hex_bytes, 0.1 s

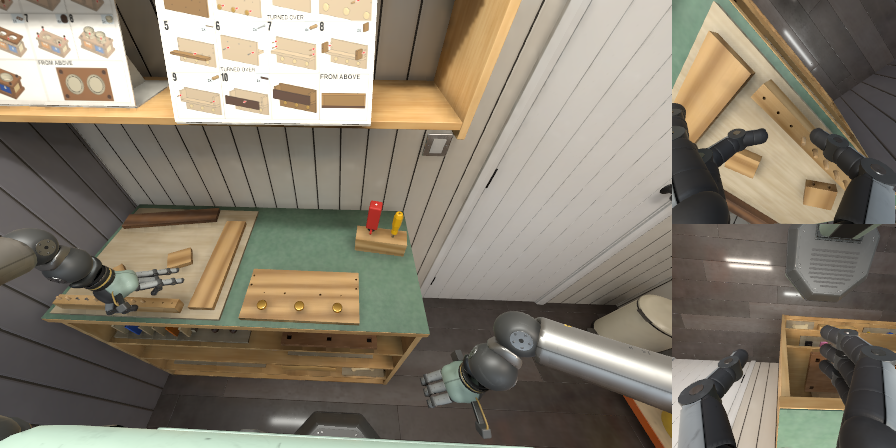R 286 742 113, -1 100 -1, -99 -1 -10, 84, tips 0 -52 145, 23 49 146, 0 50 147, -23 50 147. L -556 681 329, 11 98 14, -76 18 -63, 45, tips 0 38 136, 23 -102 129, 0 -24 131, -23 -103 129. Base. Head 2 47. Camera 1641, 0 73 68, 100 0 0

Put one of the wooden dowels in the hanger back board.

80080080080080080055A80080080080080080080080080080080080078884781278F80D753C208007DD7FE800800800800800800800800800800800800800800
